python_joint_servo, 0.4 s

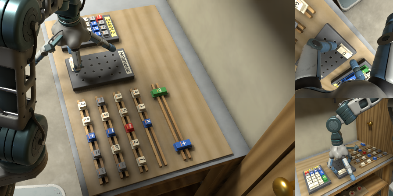R joints -12 -60 13 110 0 57 -32, 332 371 63, 0 0 -100, -23 97 0, 56, tips 0 -38 157, 122 0 140, 0 37 158, -122 0 140. Torso joints 529. Camera 406 -337 865, 14 56 -82, 99 -10 10
arm.servo_j([-0.208, -1.050, 0.219, 1.920, 0.003, 1.000, -0.550])
arm.gripper.move(0.056)
arm.move_thumb(0.000, -0.038, 0.157)
arm.move_index(0.122, 0.000, 0.140)
arm.move_middle(0.000, 0.037, 0.158)
arm.move_ring(-0.122, 0.000, 0.140)
torso.move(0.529)

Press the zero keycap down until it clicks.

arm.servo_j([-0.141, -1.081, 0.155, 2.020, 0.003, 0.966, -0.587])
arm.move_index(0.124, 0.000, 0.138)
arm.move_ring(-0.124, 0.000, 0.138)
